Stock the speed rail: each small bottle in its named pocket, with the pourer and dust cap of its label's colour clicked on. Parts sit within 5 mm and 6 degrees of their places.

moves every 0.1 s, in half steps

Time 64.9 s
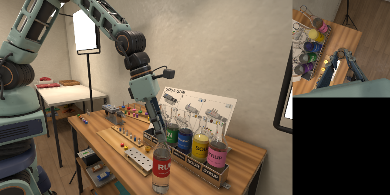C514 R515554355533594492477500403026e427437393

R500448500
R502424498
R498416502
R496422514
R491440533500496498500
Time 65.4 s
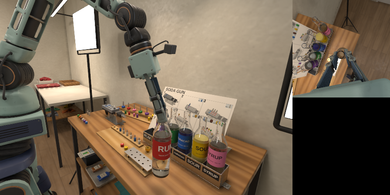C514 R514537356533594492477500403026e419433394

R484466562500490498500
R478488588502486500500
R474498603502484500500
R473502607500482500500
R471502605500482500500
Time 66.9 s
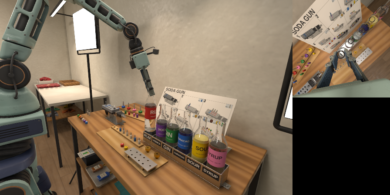C514 R509536428533594506519500402026e408430409

R513496506
hold
hold
hold
hold
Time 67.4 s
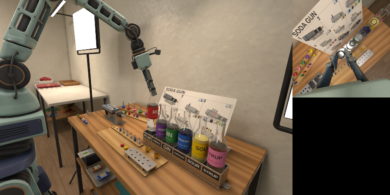C514 R511536429534594506519500402026e409431409

hold
R498510500
R498522500
R498534500
R500540500
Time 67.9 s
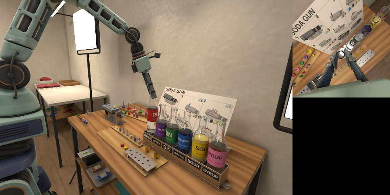C514 R511541429534594507519500402026e411432410

R500550500
R498552500
R498542498
R498526500
R498510500
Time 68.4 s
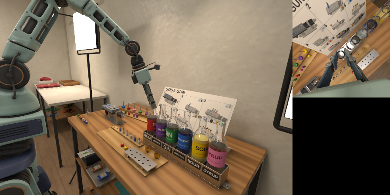C514 R511553428534594506519500402026e417435413

hold
hold
R500502500500500500523
hold
hold
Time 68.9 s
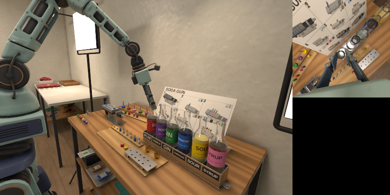C514 R511554429534594507519500402037e417435413

hold
hold
hold
hold
hold
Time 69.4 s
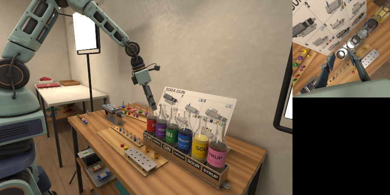C514 R510554429534594506519500402050e417435413

R490484496
R479472495500498500500
R458482499500496498500
R440506509500492498484
R436520536501486496500
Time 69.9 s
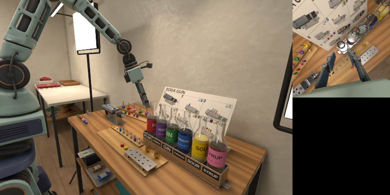C514 R500552429535593508523500403044e410431410

R441520564501480496500
R450520585500476498500
R459520597502474498500
R466520600502474498500
R468520602503474496500
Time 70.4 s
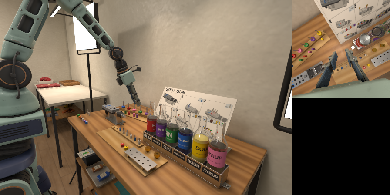C514 R488557454535592517545500411034e406431414

R469520605503474496500
R472520603503476496500
R474520601503478496500
R474520603503476496500
R474520603504478499500
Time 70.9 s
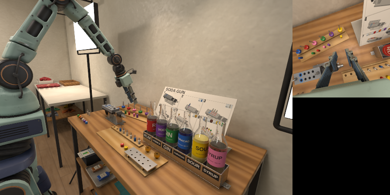C514 R482562479534591526562499422034e408436424

R474522601504480499500
R474522603505480497500
R474522603505480497500
R473522605505480497500e504536549
R476522603505482497500e502538551
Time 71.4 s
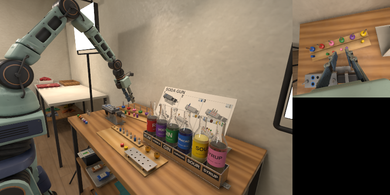C514 R474569510530589535577500436034e411445437

R476522602505482497500e505540547
R476522602504482499500
R474522601504484499500
R477520598505486497500
R479518584505488497500
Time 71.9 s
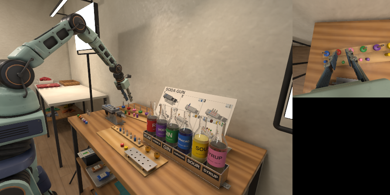C514 R468575537526587542585500448034e411457451

R487514559504492499500
R495506532
R498500510502498500500
hold
hold
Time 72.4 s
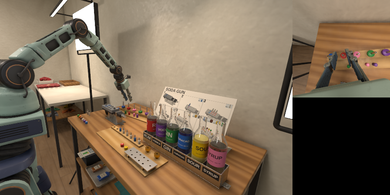C514 R466576543524587543587500450034e412461454

R500518498
R500536498
R500548498
R500546500
R500538500
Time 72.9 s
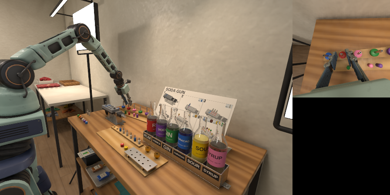C514 R466586543524587543587501450034e414466457

R500532500
R500516500
hold
R500500500
R500500500500500500466
hold
